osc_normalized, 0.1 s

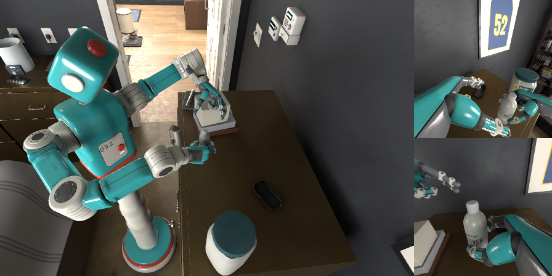R 351 147 195, -39 78 -49, 89 45 0, 24, tips 10 15 82, 16 48 83, 4 49 83, -7 29 37, -14 28 33. L 328 193 267, 36 -71 -61, -88 -47 3, 63, tips 10 8 81, 16 -69 82, 4 -70 83, -7 -26 44, -15 -25 40. Camera 601 -183 691, -39 53 -75, 78 63 5

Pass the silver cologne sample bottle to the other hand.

[0.000, 0.000, 0.000, 0.000, 0.000, 0.000, 0.70, 0.000, 0.000, 0.000, 0.000, 0.000, 0.000, 0.000, 0.000, 0.000, 0.000, 0.000, 0.000, 0.000, 0.000, 0.000, 0.004, 0.001, -0.010, 0.022, -0.002, -0.010, -1.00, 0.000, 0.000, 0.000, 0.000, 0.000, 0.000, 0.000, 0.000, 0.000, 0.000, 0.000, 0.000, 0.000, 0.000, 0.000]
